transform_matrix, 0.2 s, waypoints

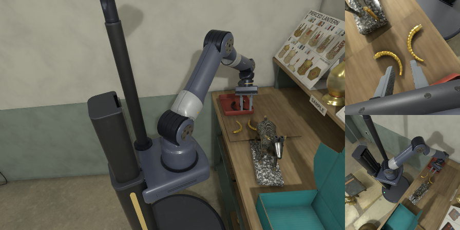R 514 152 107, -21 -41 -89, -79 60 -9, 33. Base. Camera -132 -596 792, 24 77 -59, 93 -37 -10
matrix: -0.574 -0.792 -0.209 0.514 -0.684 0.604 -0.408 0.152 0.449 -0.092 -0.889 0.107; gripper: 0.033
base: 0.000 0.000 0.000

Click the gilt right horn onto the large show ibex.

matrix: -0.773 -0.362 -0.522 0.504 -0.307 0.932 -0.192 0.127 0.556 0.011 -0.831 0.099
